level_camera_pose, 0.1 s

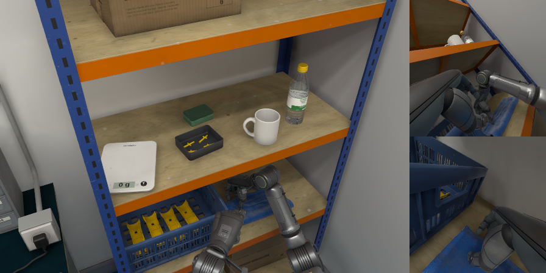R 101 1128 996, -16 98 -7, -56 -3 82, 29, tips 17 24 147, 18 88 149, 8 53 87, -12 48 78, -26 47 71. L 104 969 756, 28 70 66, -28 71 -64, 25, tips 18 -26 148, 18 -86 149, 7 -52 89, -12 -48 79, -25 -46 71. Camera 1682, -1 62 79, 100 2 0
R525782499484598493444497582029t500500500i500500500m500500500r500500500l500500500 L526742439528570566472571436025t500500500i500500500m500500500r500500500l500500500

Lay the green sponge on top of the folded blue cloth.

R525782500484598493444497583028i500499500m500499502 Li499500500
